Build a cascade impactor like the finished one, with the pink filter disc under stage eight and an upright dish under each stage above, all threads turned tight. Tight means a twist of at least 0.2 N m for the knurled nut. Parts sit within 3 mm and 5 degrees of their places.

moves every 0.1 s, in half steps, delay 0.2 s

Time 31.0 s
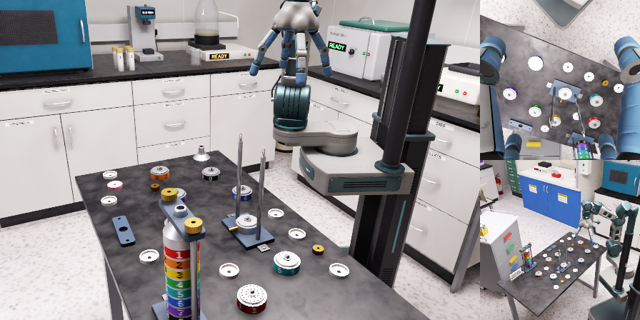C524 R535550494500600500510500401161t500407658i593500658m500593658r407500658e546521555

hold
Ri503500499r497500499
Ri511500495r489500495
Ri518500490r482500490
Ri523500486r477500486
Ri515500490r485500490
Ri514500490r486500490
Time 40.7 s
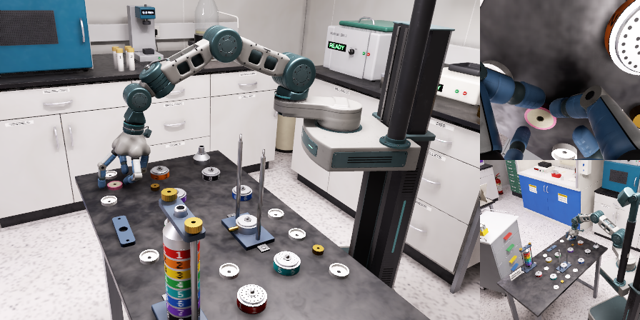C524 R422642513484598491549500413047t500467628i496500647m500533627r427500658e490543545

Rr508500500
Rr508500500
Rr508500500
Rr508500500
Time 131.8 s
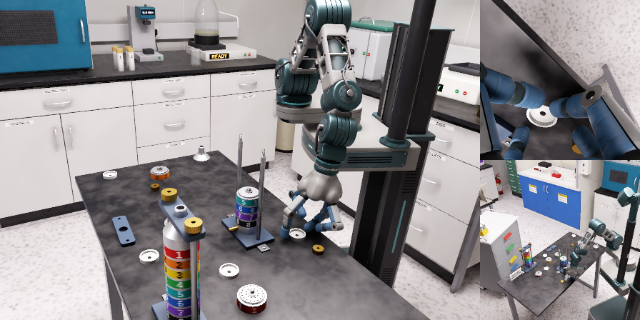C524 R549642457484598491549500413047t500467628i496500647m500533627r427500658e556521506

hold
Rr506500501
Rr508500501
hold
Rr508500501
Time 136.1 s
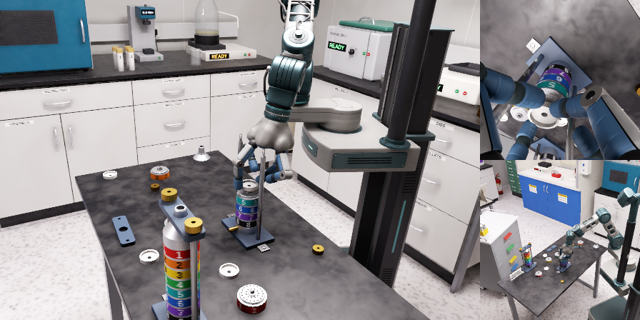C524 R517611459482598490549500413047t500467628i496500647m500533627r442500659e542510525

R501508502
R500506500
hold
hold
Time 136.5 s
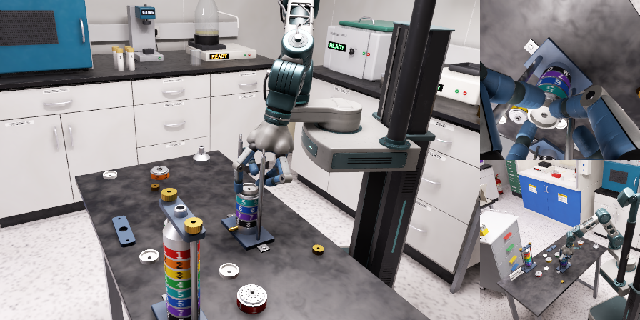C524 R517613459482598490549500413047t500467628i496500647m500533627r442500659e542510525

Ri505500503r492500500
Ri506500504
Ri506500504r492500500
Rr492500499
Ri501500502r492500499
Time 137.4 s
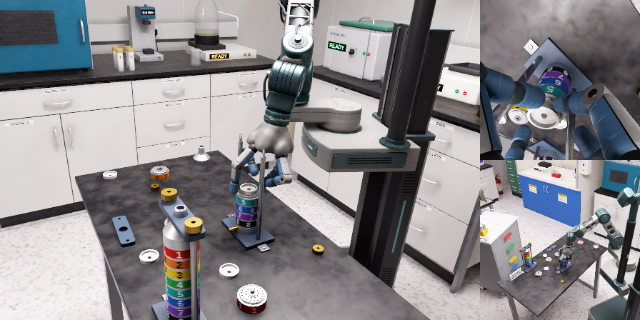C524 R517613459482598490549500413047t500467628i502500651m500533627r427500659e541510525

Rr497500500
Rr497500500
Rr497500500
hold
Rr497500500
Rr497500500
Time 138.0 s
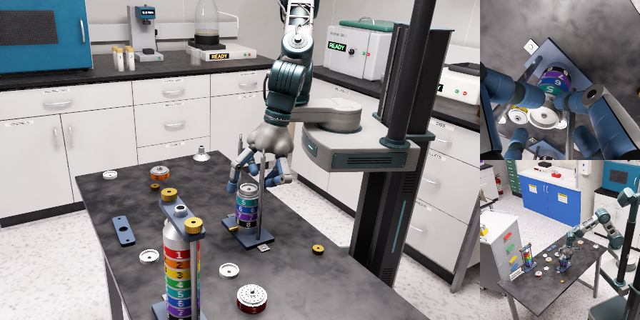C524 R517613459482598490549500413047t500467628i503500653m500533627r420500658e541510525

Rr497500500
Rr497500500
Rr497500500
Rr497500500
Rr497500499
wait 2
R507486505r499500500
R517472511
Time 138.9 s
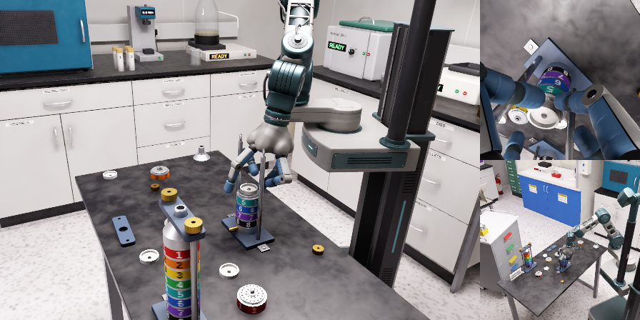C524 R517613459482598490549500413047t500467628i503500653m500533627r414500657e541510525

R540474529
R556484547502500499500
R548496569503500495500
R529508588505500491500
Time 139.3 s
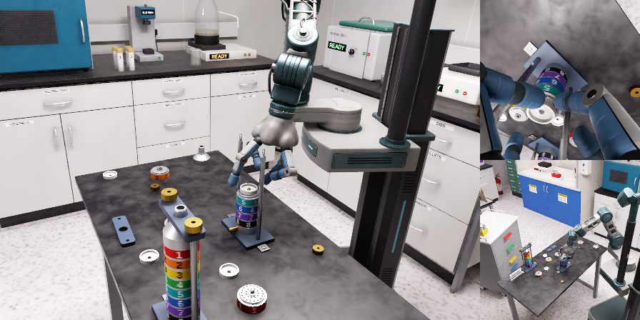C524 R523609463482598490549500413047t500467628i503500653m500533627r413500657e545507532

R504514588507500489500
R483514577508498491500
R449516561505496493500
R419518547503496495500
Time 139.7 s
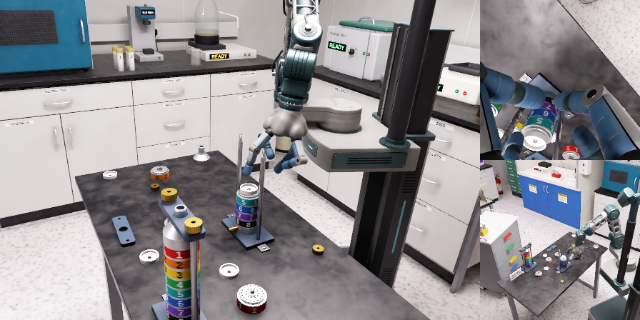C524 R528610481488599493549500413047t500467628i504500653m500533627r413500657e544504544

R400516537502496496500
R394516524502496499500
R391514513500496500500
R392514502498496501500
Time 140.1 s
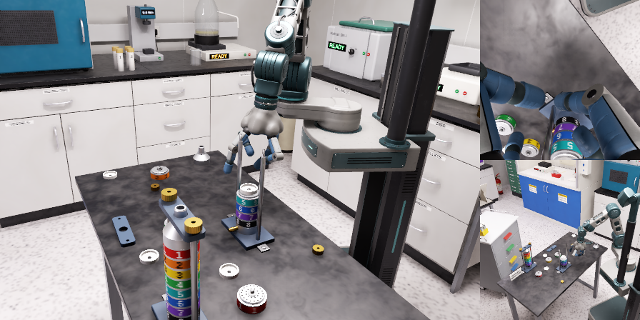C524 R510613490491599494552500415047t500467628i504500653m500533627r413500657e537505546

R399512486500498503500
R411510465
R426506437e455538446
R439502415498504501500
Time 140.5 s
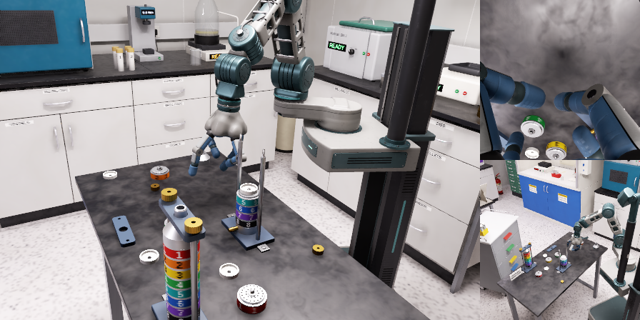C524 R488616489492599494554500416047t500467628i504500653m500533627r413500657e527511539

R459498404498506501500
R476496403500508503500
R488496421500506503500
R493496445498506501500
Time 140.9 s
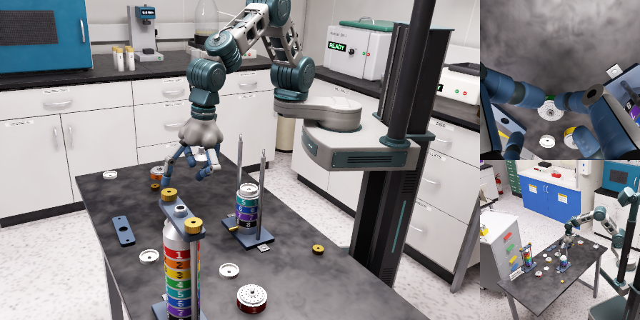C524 R476617472492600495552500415047t500467628i504500653m500533627r413500657e520519525

R497498471
hold
hold
R501498502
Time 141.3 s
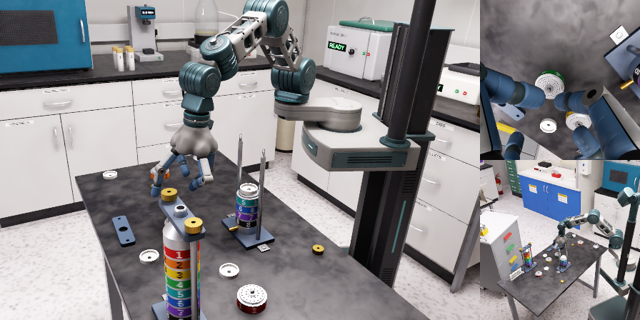C524 R475616461491599495549500413047t500467628i504500653m500533627r413500657e519522519

hold
hold
R500520500
R498544501
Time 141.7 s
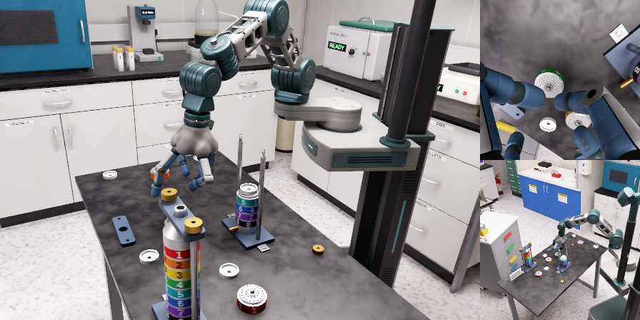C524 R475616462491599495549500413047t500467628i504500653m500533627r413500657e519522519

R497562500
R497568500
R500566500
R500560500
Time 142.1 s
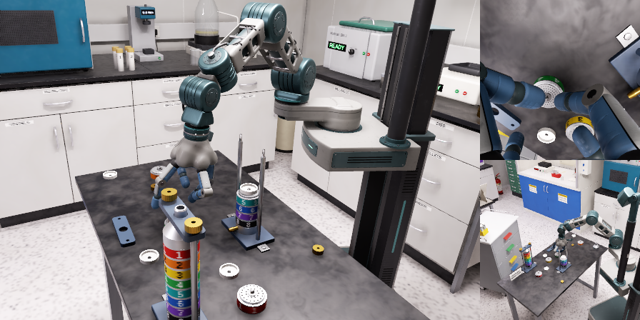C524 R475628462491599495549500413047t500467628i504500653m500533627r413500657e517527516

R500548500
R500538500
R500528503
R498518501
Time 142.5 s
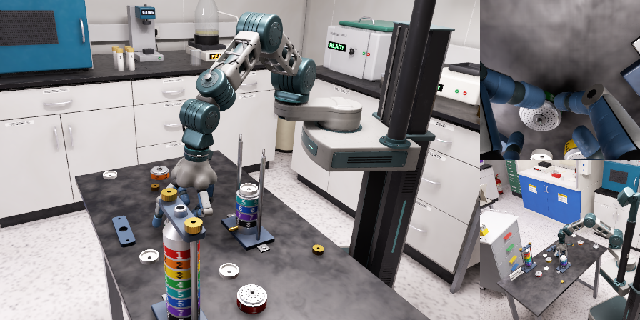C524 R475639461491599495549500413047t500467628i504500653m500533627r413500657e515532513

hold
R500504500
Ri502500501
Ri503500502
Rr504500500
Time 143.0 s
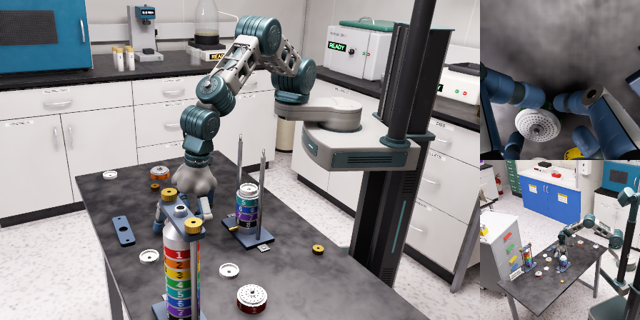C524 R475641462491599495549500413047t500467628i502500652m500533627r413500657e514533512

Ri495500496r508500502
Ri494500495r508500502
Ri493500494r508500501
Ri497500497r506500500
Ri500500499r505500500
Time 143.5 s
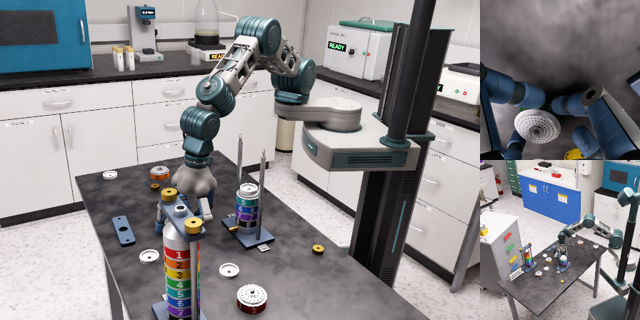C524 R475642462491599495549500413047t500467628i497500648m500533627r421500659e514533512

Ri501500501r506500500
Ri501500501r507500500
Ri501500501r508500500
Ri500500501r509500500
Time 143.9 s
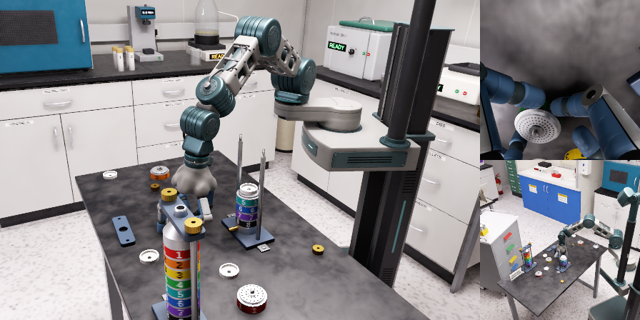C524 R475641462491599495549500413047t500467628i498500649m500533627r425500659e514533512

Ri499500500r510500500
Ri497500499r511500501
hold
hold
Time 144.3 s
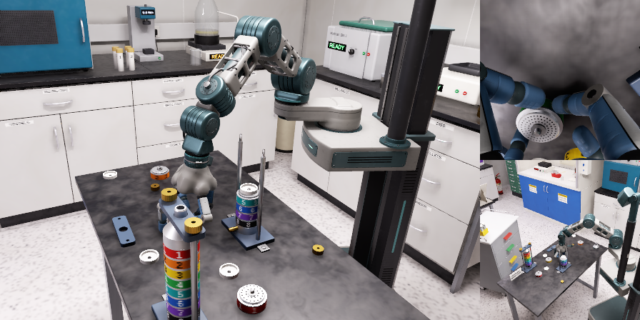C524 R475641462491599495549500413047t500467628i500500651m500533627r429500658e514533512

R500496500
R500490500
R501478502
R502462506
R505446519
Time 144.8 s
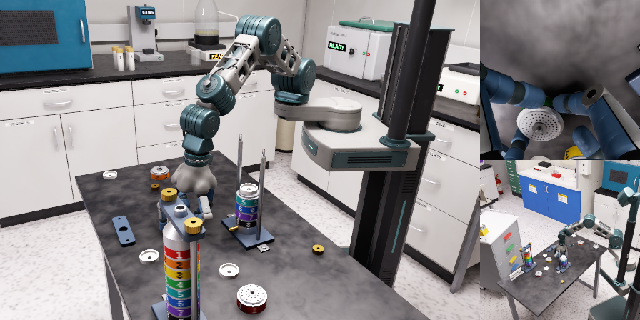C524 R475639462491599495549500413047t500467628i502500652m500533627r430500659e515532513

R510436536502498499500
R519440563502496496500
R525452583503498495500
R536464593
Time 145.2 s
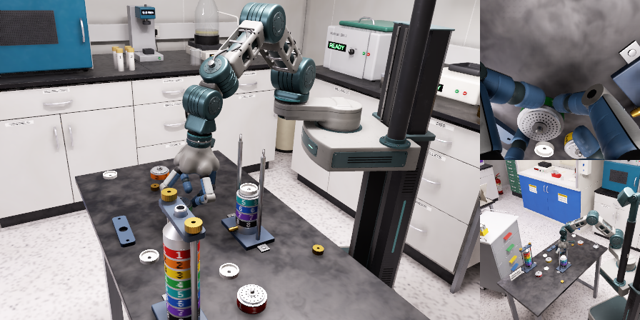C524 R477627469491600495550500414047t500467628i502500652m500533627r430500659e518522522

R549472589
R563478578
R574478563
R588476536
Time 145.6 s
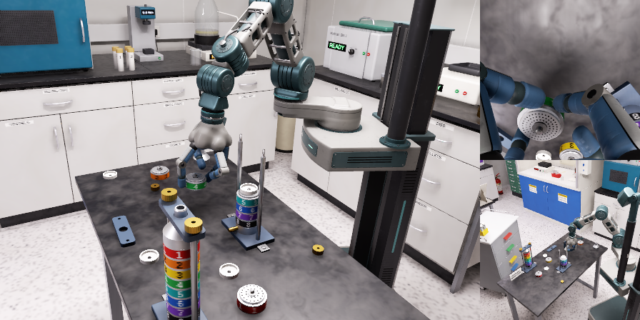C524 R487620488492600495550500414047t500467628i502500652m500533627r430500659e526512538

R598472511502502496500
R602470490
R601470477502500499500
R601470468
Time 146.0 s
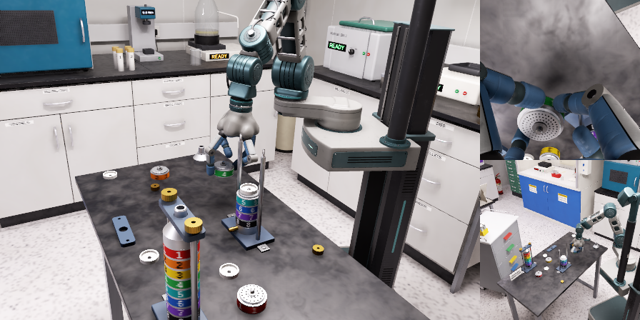C524 R507615492493600496549500413047t500467628i502500652m500533627r430500659e536505546

R594468460
R575464443
R551462423
R516470411e498520439
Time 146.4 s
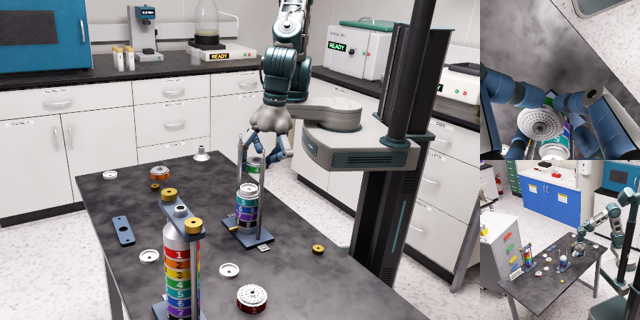C524 R526607483493600496550500413047t500467628i502500652m500533627r430500659e543503545

R487482409
R464500426
R455514444
R459518464
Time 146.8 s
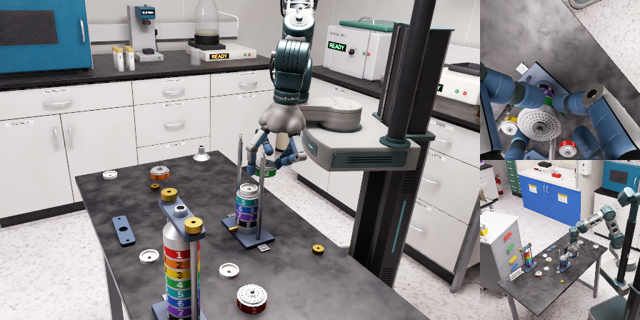C524 R525604465494600497550501413047t500467628i502500652m500533627r430500659e541507531

R470514480
R482508491
hold
hold
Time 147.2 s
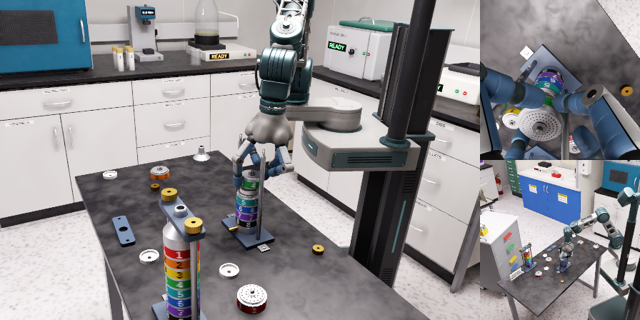C524 R518607460494600497550500413047t500467628i502500652m500533627r430500659e538510525

hold
R500508500500502500500
R499516498500502497500
R499520498
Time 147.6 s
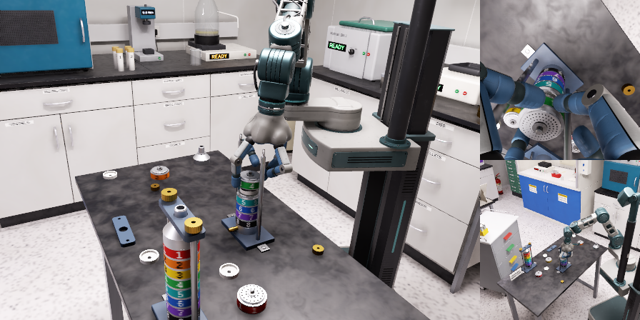C524 R518607460494600496549500413047t500467628i502500652m500533627r430500659e538510525

R500516500
R500514503
R500512500
R500510500
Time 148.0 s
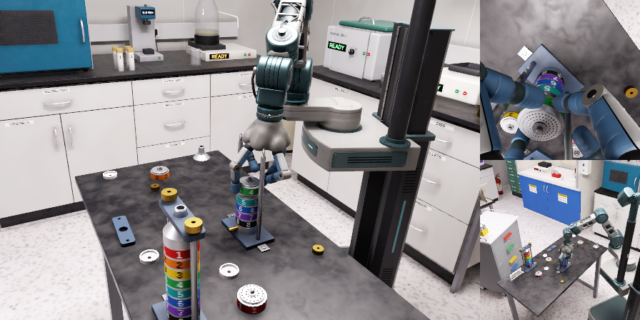C524 R518611459495600497549499413047t500467628i502500652m500533627r430500659e538512523

R500506500
hold
hold
Ri507500505r495500500
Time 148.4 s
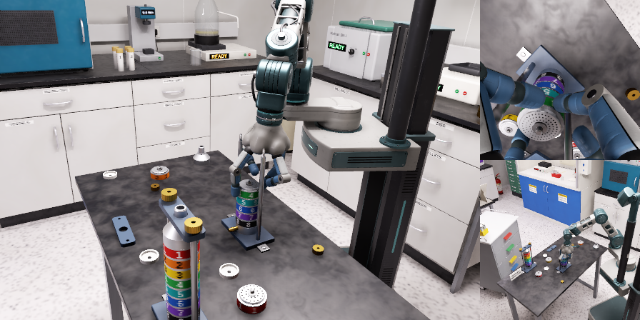C524 R518613459495600497549499413047t500467628i502500652m500533627r430500659e537512522

Ri509500505
Ri511500506r495500500
Ri507500504r494500500
R500500500i501500502r493500500
Ri498500500r493500499
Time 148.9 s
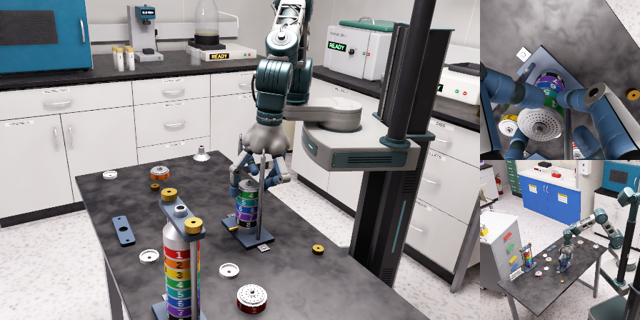C524 R518613459495600497549499413047t500467628i511500657m500533627r425500659e537512523

Rr493500499
Rr493500499
R500500500
hold
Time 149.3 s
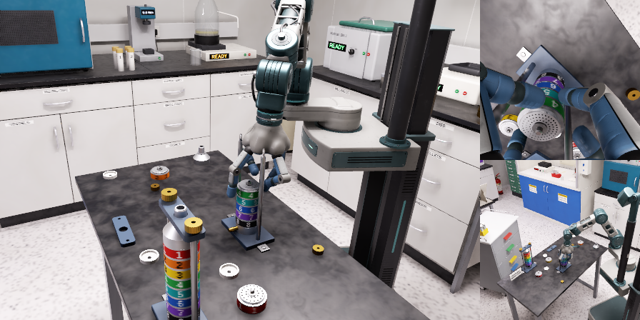C524 R518613459495600496549499413047t500467628i510500658m500533627r417500658e537512522

hold
R501480502
R504462502
R515454508
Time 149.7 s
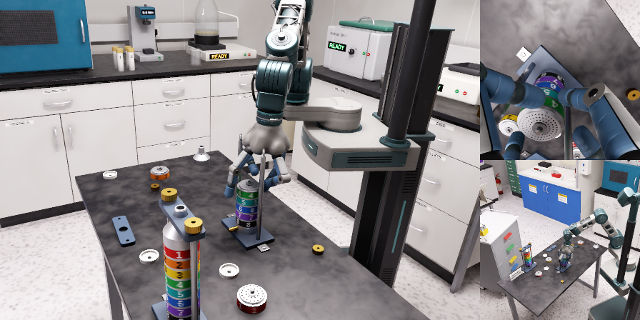C524 R518612460495600497549500413047t500467628i510500658m500533627r413500658e538512523

R527458517
R541474531
R552492543500500503500
R545510556498500504500
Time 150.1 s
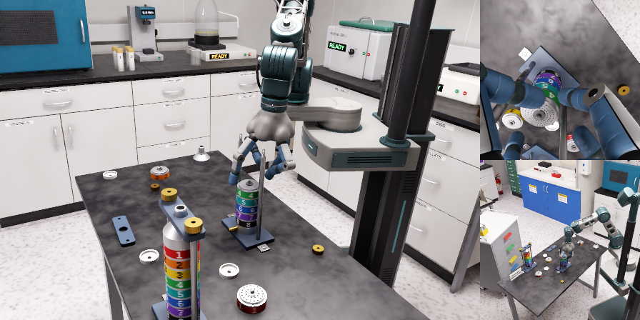C524 R522603462495600496549499413047t500467628i510500658m500533627r413500658e541508530

R527522566496500508500
R505528574495500509500
R486530577495500509500
R457526573496500508500
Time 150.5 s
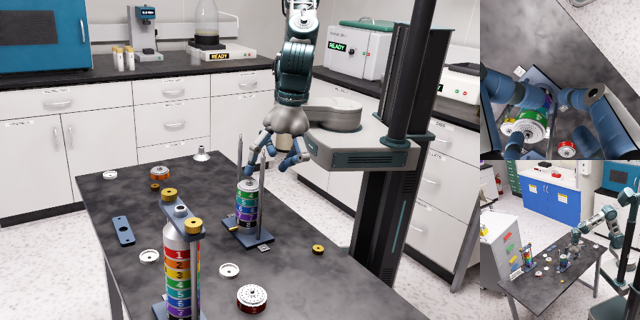C524 R530606474490599494549500413047t500467628i510500658m500533627r413500658e545504541

R428522566
R410520560500500503500
R402516554500500503500
R397512548
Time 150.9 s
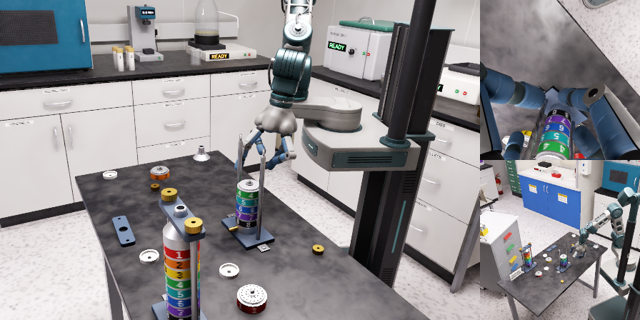C524 R519612489485599491549500413047t500467628i510500658m500533627r413500658e542503550

R394510542
R394510539498500501500
R394508539
R394508539
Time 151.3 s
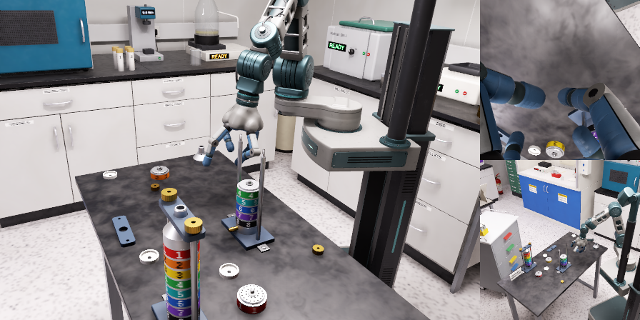C524 R496615499484598491549500413047t500467628i510500658m500533627r413500658e535505553

R394510539
R393510538
R393508538
R394508539
